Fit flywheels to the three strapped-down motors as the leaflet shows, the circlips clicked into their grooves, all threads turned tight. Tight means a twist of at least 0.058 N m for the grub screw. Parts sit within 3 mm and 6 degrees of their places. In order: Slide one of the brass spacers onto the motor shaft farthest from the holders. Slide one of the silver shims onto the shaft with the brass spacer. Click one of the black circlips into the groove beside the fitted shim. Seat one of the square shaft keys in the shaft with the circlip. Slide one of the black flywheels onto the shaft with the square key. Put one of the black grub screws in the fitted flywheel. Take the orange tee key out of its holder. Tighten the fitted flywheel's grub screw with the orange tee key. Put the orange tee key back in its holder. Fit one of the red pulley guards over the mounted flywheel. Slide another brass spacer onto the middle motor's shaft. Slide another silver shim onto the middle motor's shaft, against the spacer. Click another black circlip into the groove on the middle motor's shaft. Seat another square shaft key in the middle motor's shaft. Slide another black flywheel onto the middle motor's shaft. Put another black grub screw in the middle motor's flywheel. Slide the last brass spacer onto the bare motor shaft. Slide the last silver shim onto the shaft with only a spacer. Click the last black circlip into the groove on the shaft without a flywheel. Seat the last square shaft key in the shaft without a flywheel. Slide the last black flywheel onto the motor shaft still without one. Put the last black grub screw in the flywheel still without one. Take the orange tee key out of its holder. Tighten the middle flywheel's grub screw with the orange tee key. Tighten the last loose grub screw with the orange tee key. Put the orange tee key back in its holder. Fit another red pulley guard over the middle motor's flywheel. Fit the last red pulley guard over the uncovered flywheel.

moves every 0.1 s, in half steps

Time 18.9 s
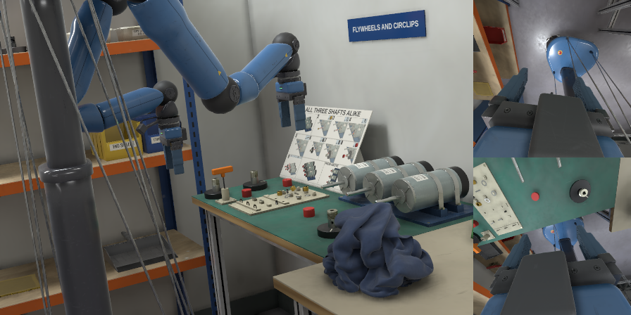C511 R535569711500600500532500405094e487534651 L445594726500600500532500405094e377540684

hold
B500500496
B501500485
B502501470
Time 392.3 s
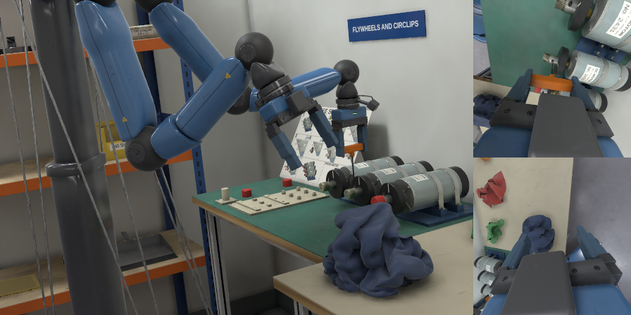C511 R532561556541590483423524440094e447554590 L575593712499600500586501552075e496542707

L494482502500496494500
L484466507502488488500
L453466524502470486500
L425472543497450484500
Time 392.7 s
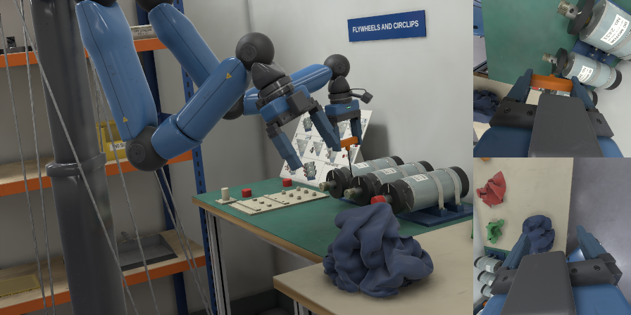C511 R532562556540590484423524440094e447554590 L570587714507600501579494561075e488546707

L416478563496432488500
L421484579494420494500
L441488592494416500500
L467492597494418504500
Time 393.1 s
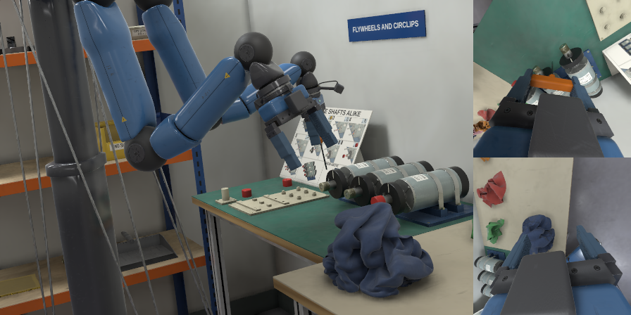C511 R532561556541590484423524440094e447554590 L554583731512599502532494594075e474552710

L493498590494432510500
L508506574494450512500
L512514548494468514500
L507520524494484512500
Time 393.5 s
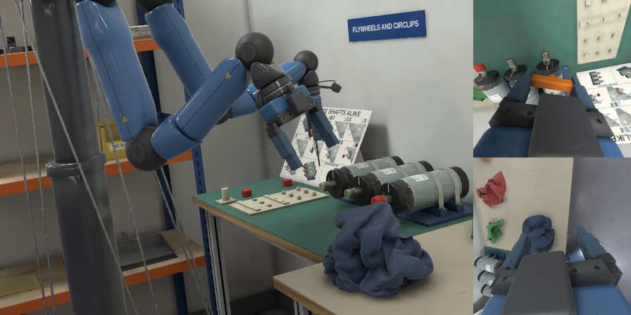C511 R532561556541590483423524440094e447554590 L554585747502600501493500600075e482548717

L502518508498494506500
L500512500
L500508498500500500500
L500506500
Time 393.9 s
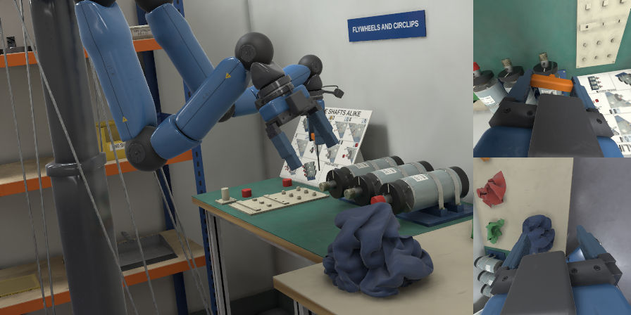C511 R532561556541590483423524440094e447554590 L554588748500600500490500599075e483548718

L500502500
hold
hold
hold
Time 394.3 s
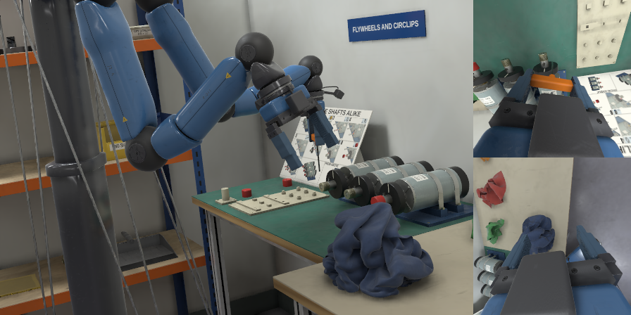C511 R532561556541590483423524440094e447554590 L554589748500600499490500599075e483548718

hold
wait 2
L514504490
L525508477
L527508475500500498500
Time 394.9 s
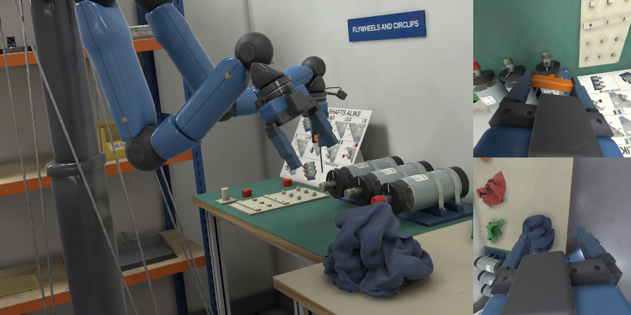C511 R532561556541590483423524440094e447554590 L557590745499600500490500599075e485547717

L523508479
L514510488
L504512496
L500512500
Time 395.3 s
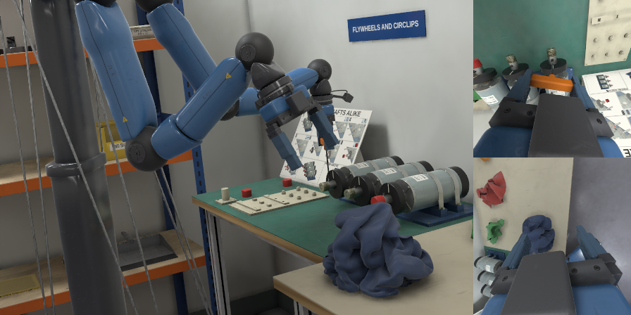C511 R532561556541590483423524440094e447554590 L561592742500600499490501599075e486547717

L498512500
hold
L498506500
hold
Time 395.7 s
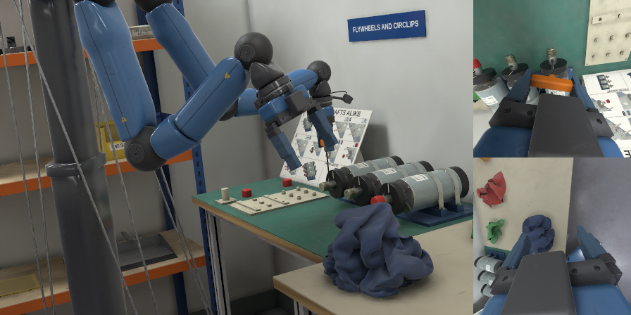C511 R532561556541590484423524440094e447554590 L561593742501600500490500599075e486547717

hold
L498500500
L498496500
hold
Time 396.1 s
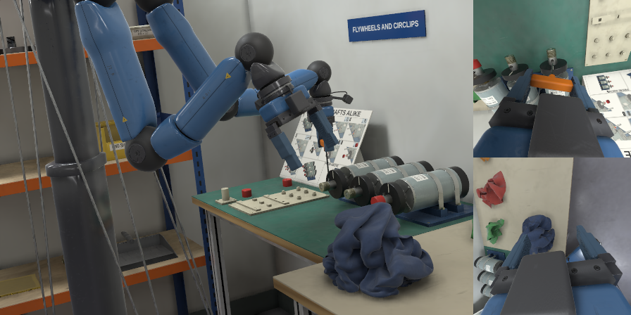C511 R532561556541590483423524440094e447554590 L560593742500600499490501599075e486547716

hold
L498502500
L498506500
hold
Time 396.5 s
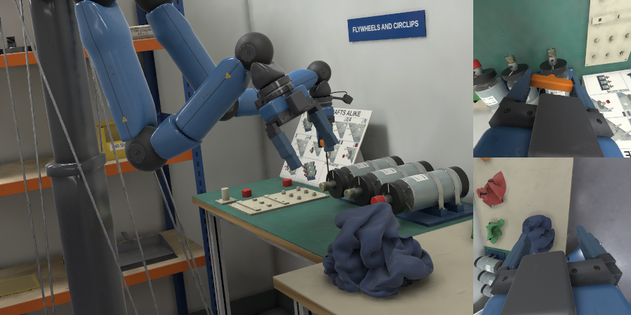C511 R532561556541590483423524440094e447554590 L560593742501600499490501599075e486547717

hold
hold
L500506500500548500500
L500508500500598500500
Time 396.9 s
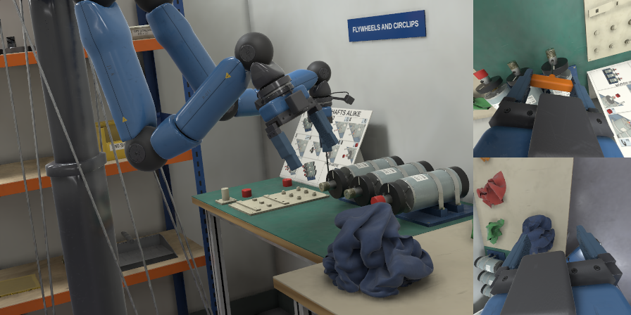C511 R532561556541590484423524440094e447554590 L560593742501600499516501599075e486547717

L500508500500612500500
L500508500500612500500
L500508500500614502500
L500508500502616502500
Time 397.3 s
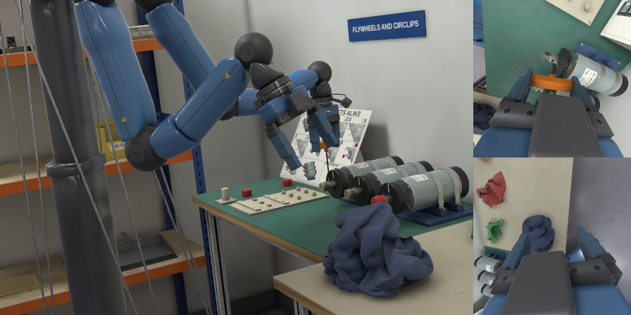C511 R532561556541590484423524440094e447554590 L561593742500600499585500552075e486546717

L500508500500616500500
L500508502500614500500
L500508500500614500500
L500508500500614500500
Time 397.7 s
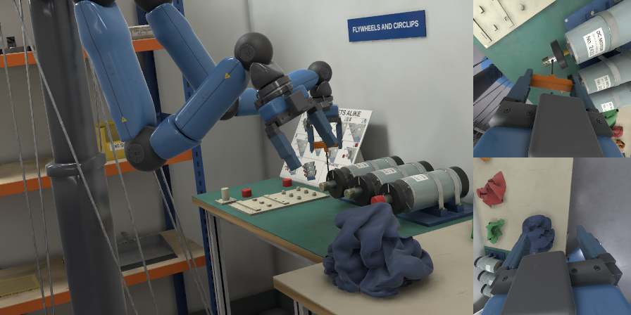C511 R532561556541590484423524440094e447554590 L561593742500600500595500468075e486546717

L500508500502614500500
L500508500502614500500
L500508500500616500500
L500508500500616500500
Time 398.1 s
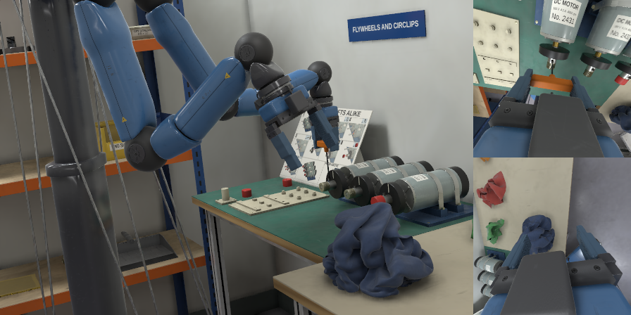C511 R532561556541590484423524440094e447554590 L561593742500600500536500407075e486547716

L500508500502614500500
L500508500502614500500
L500508500500614500500
L500508500500614500500
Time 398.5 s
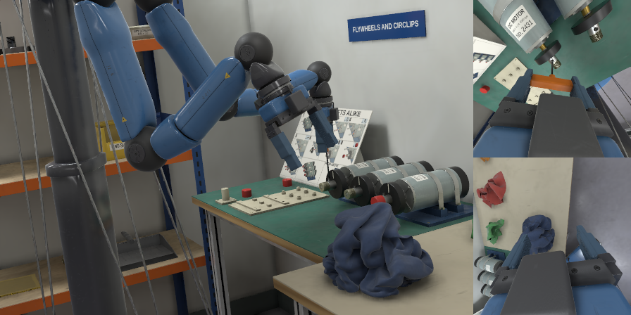C511 R532561556541590484423524440094e447554590 L561593742501600500452500413075e486547716

L500508500502616500500
L500508500502616500500
L500508500500614500500
L500508500500614500500
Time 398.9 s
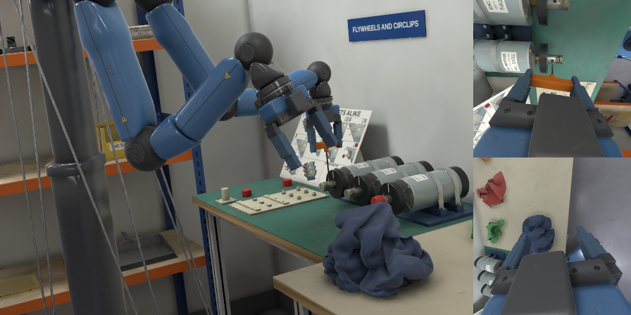C511 R532561556541590484423524440094e447554590 L561593742501600500402501482075e486547716

L500508500500614500500
L500508500500614500500
L500508500500614500500
L500508500500606500500
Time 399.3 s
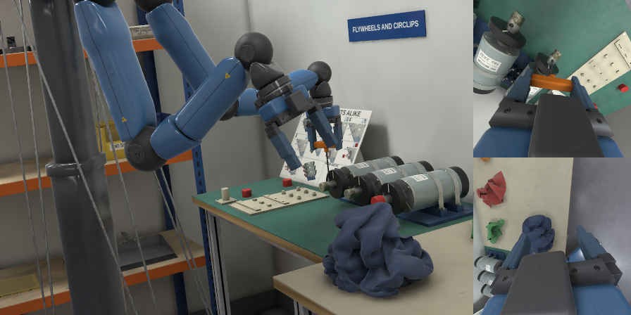C511 R532561556541590484423524440094e447554590 L561593742501600499422501563075e486547717

L500504500500558500500
L500500500500508500500
L500498500500488500500
L500494500500480500500
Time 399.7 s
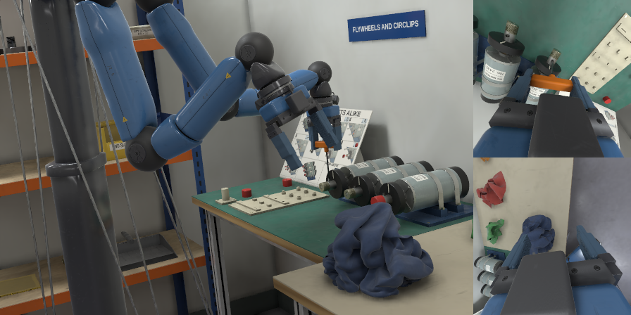C511 R532561556541590483423524440094e447554590 L561593742500600499428501569075e486547717

L500494500500444498500
L500496500500406500500
L498498500500392500500
L500500500500388500500
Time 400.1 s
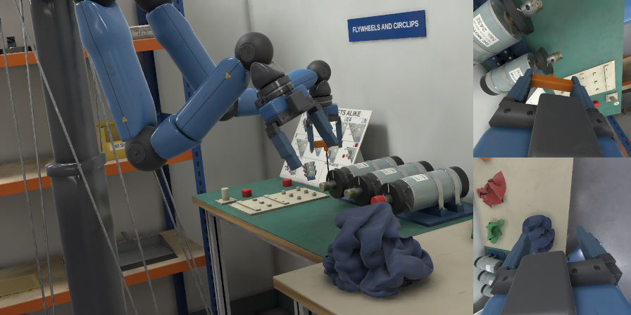C511 R532561556541590483423524440094e447554590 L560593742501600500400501506075e486547716

L500500500498388500500
L502498500498388500500
L500498500500388500500
L500500500500388502500
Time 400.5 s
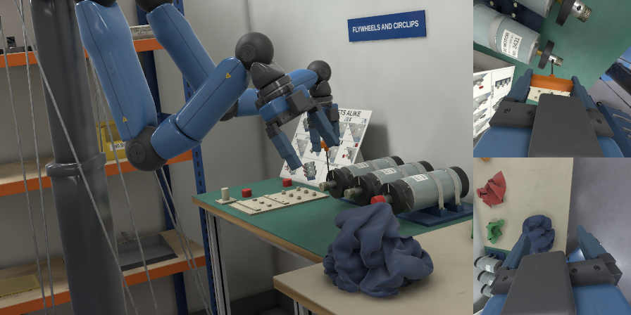C511 R532561556541590483423524440094e447554590 L561593742501600500431501428075e485547716

L500500500498386500500
L500498500498388500500
L498500500498388500500
L500500500500388500500
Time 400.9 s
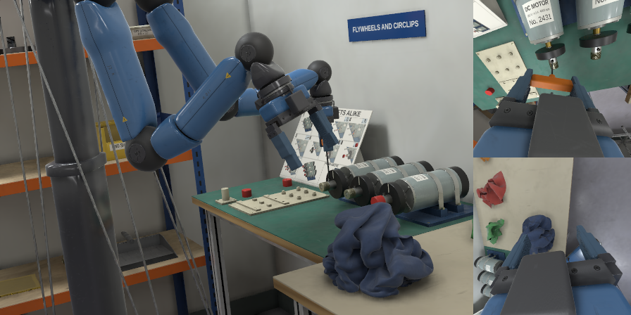C511 R532561556541590483423524440094e447554590 L561593742501600500511500401075e486547716

L500500500500388502500
L500498500498386500500
L498500500498388500500
L498500500500388500500
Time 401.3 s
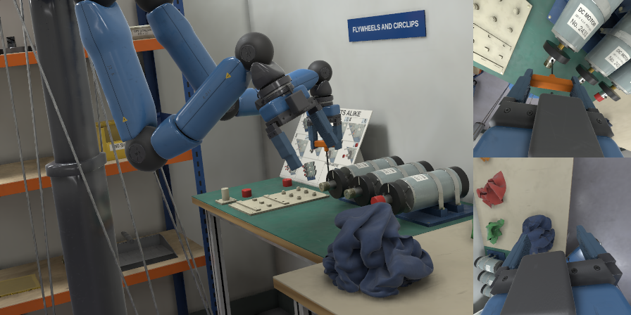C511 R532561556541590483423524440094e447554590 L561593742500600500583500444075e486546717

L500498500500386500500
L500498500500386500500
L498500500498388500500
L498500500498388500500
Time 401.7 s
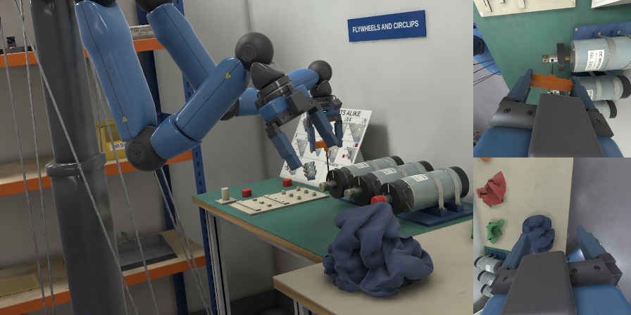C511 R532561556541590483423524440094e447554590 L561593742500600499596500528075e486546717

L498500500500386500500
L500500500500388500500
L500498500500388500500
L500500500498396500500
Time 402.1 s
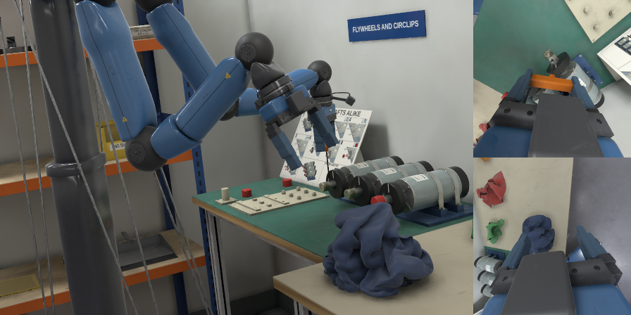C511 R532561556541590483423524440094e447554590 L561593742500600499541501591075e486547717

L500504500500436500500
L498508500500478500500
L498506500
hold
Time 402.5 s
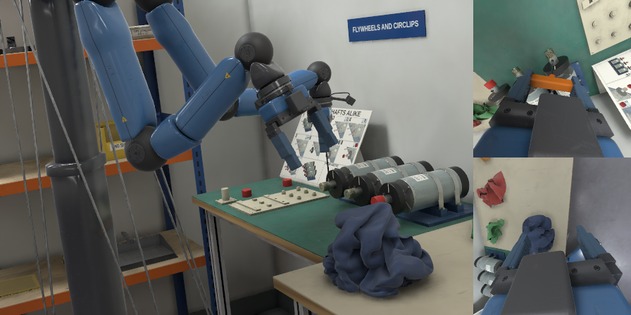C511 R532561556541590484423524440094e447554590 L560593742501600499523501597075e486547717

hold
hold
L500506500500550502500
L500508500502600500500
L500508500502616500500
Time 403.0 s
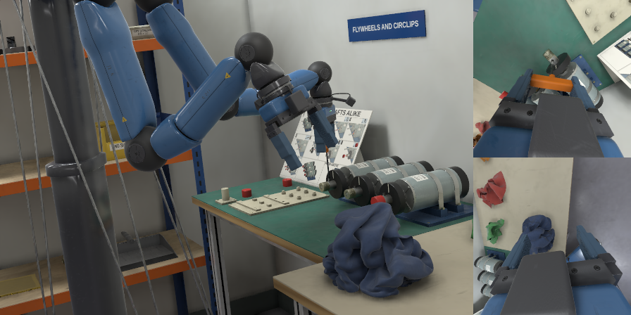C511 R532561556541590484423524440094e447554590 L561593742500600499556500583075e486546717

L500508500500618500500
L500508502500618500500
L500508502500618500500
L500508500500616500500
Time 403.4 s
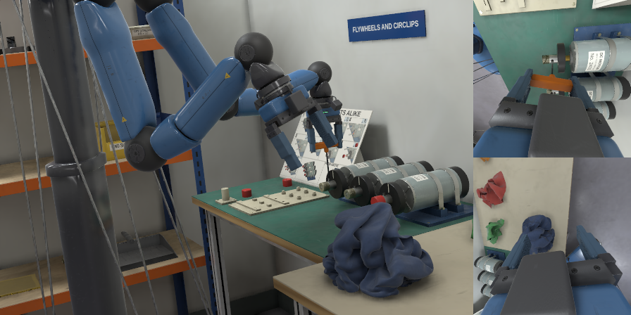C511 R532561556541590484423524440094e447554590 L561593742500600500600500508075e486546717

L500508500502618500500
L500508500502618500500
L500508500500618500500
L500508500500618500500
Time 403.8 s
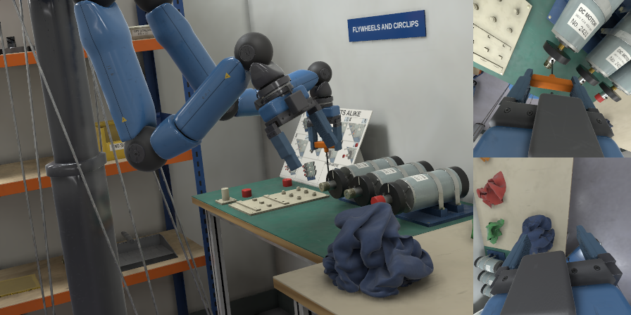C511 R532561556541590484423524440094e447554590 L561593742500600500569500427075e486547716

L500508500502618500500
L500508500502618500500
L500508500500618500500
L500508500500616500500
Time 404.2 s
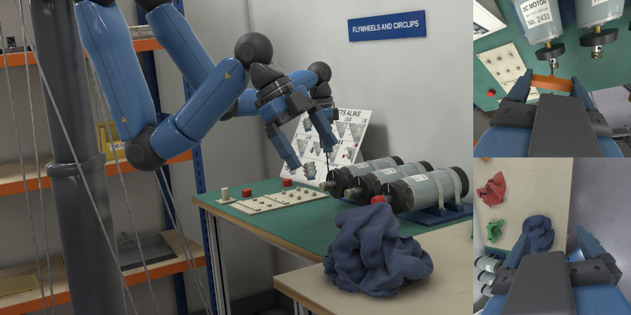C511 R532561556541590484423524440094e447554590 L561593742501600500487500401075e486547716

L500508500502618500500
L500508500502618500500
L500508500500618500500
L500508500500618500500
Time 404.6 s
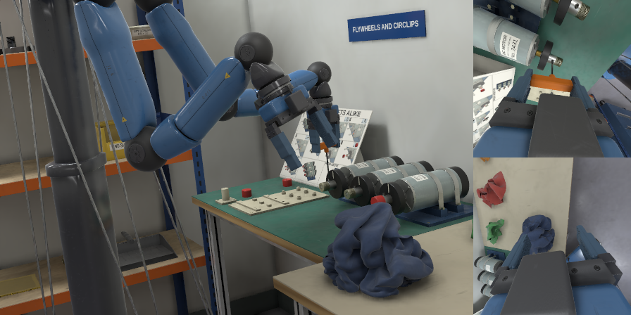C511 R532561556541590484423524440094e447554590 L561594742501600500414501448075e486547716

L500508500500618500500
L500508500500618500500
L500508500500618500500
L500508500500616498500
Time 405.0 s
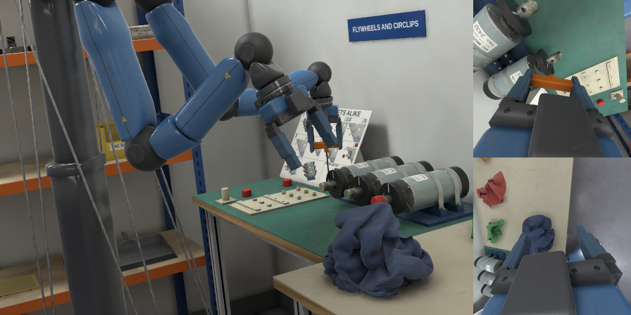C511 R532561556541590484423524440094e447554590 L561594742501600499406501534075e486547717

L500508500500608498500
L500504500500560500500
L500500500500510500500
L500496500500490500500
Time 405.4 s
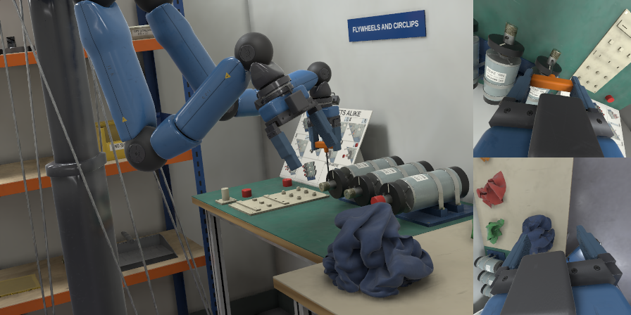C511 R532561556541590483423524440094e447554590 L561594742501600499431501572075e486547716

L500494500500482500500
L500494500500446500500
L500494500500406500500
L500496500500390500500
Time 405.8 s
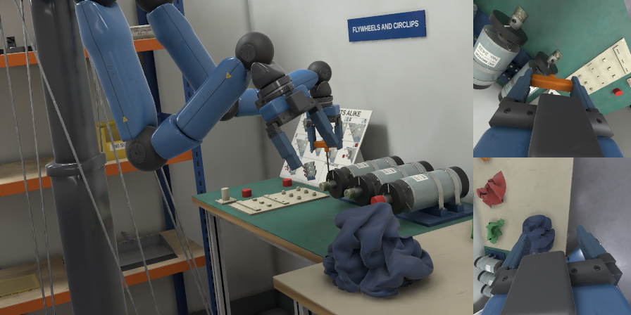C511 R532561556541590483423524440094e447554590 L561593742501600499407501538075e486547717

L500500500500388500500
L500500500500388500500
L500500500498388500500
L500500500498388500500
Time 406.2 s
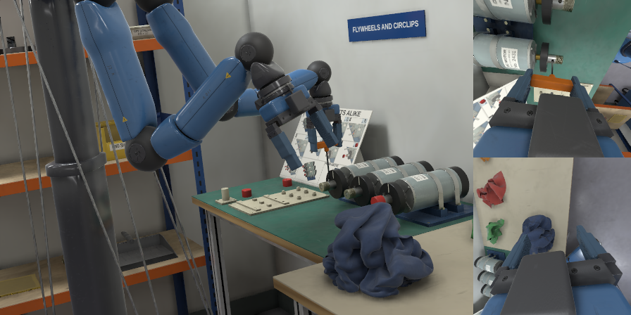C511 R532561556541590483423524440094e447554590 L561593742501600500411501454075e486547716

L500500500498386500500
L500498500500388500500
L498498500500388502500
L500498500498388502500
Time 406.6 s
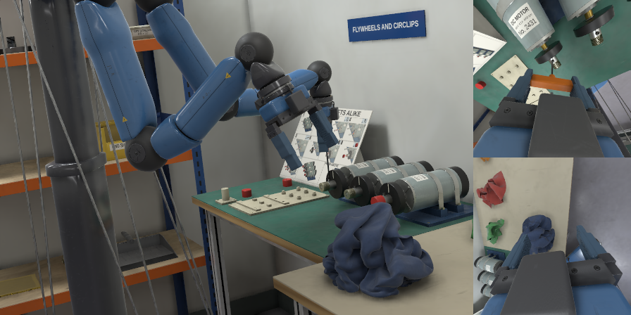C511 R532561556541590483423524440094e447554590 L561593742501600501479501402075e486547716

L500500500498388500500
L498500500500386500500
L498500500500386500500
L500500500500388500500
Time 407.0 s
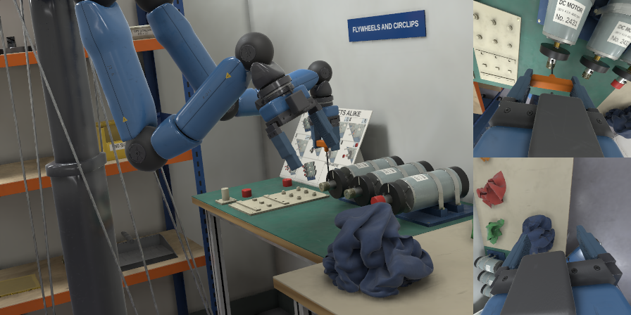C511 R532561556541590483423524440094e447554590 L561593742500600500561500421075e486547716

L500500500498388500500
L498498500498388500500
L498498500500386500500
L500500500500386500500
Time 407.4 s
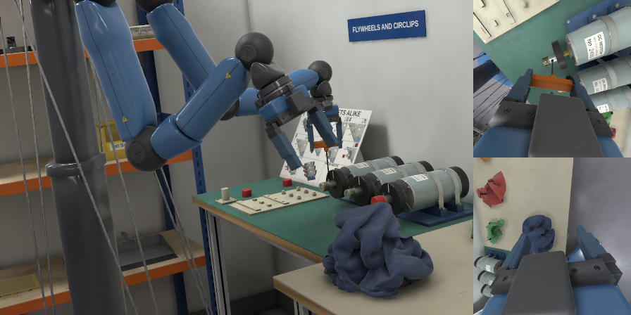C511 R532561556541590483423524440094e447554590 L561593742500600500600500496075e486546717

L500500500500388500500
L500498500498388500500
L500498500498388500500
L498500500500388500500
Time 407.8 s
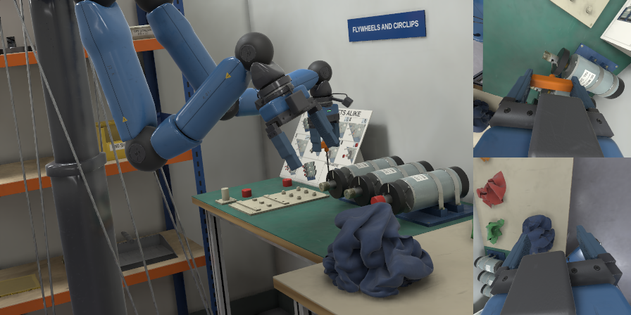C511 R532561556541590483423524440094e447554590 L561593742500600499568501574075e486546717

L498500500500394500500
L500504498500434500500
L500508500
L500506500
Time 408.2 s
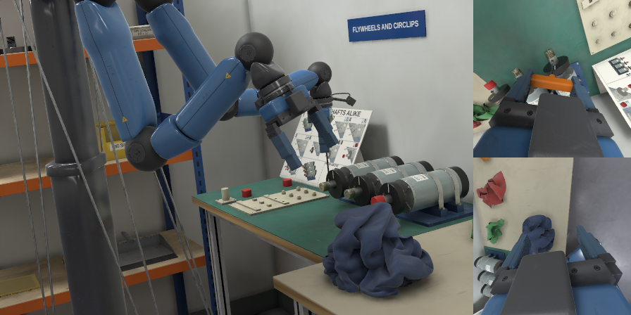C511 R532561556541590483423524440094e447554590 L561594742500600499523501597075e486547717

L500502500500500500500
hold
hold
L500500500500548500500
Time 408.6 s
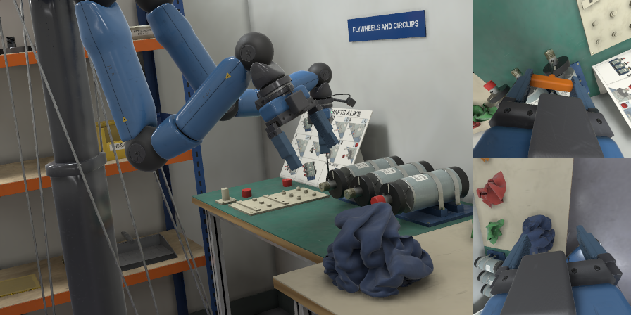C511 R532561556541590483423524440094e447554590 L561594742500600499528501596075e486547717

L500502500500598500500
L500502500500614500500
L500502500500616498500
L500502500500616498500
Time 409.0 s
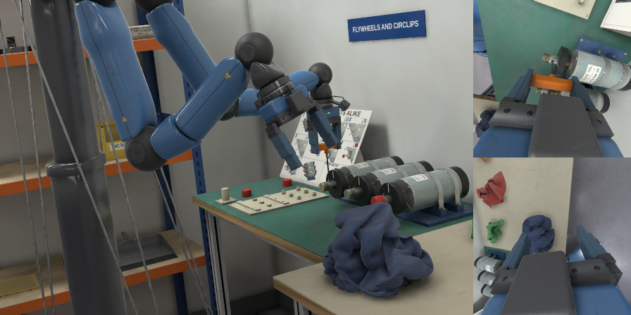C511 R532561556541590483423524440094e447554590 L561594742500600499592500540075e486547717

L500502500500614500500
L500502500500616500500
L500502500500616500500
L500502500502614500500
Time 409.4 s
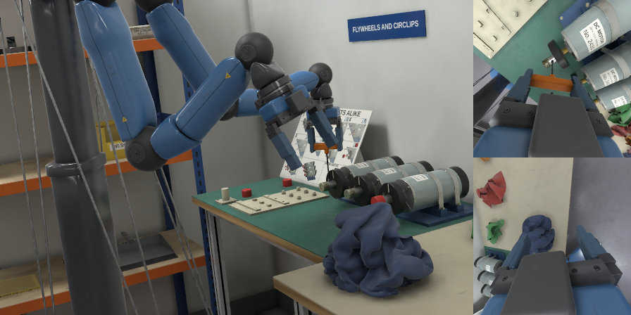C511 R532561556541590483423524440094e447554590 L561595742500600500588500453075e486547716

L500502500502614500500
L500502500500616500500
L500502500500616500500
L500502500500616500500
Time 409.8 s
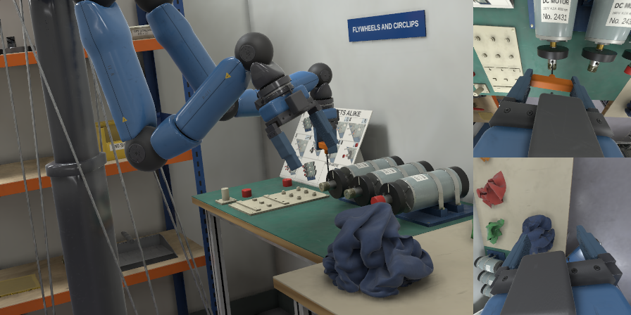C511 R532561556541590483423524440094e447554590 L561595742500600500519500402075e486547716

L500502500500616500500
L500500500500614500500
L500500500500614498500
L500500500500616498500
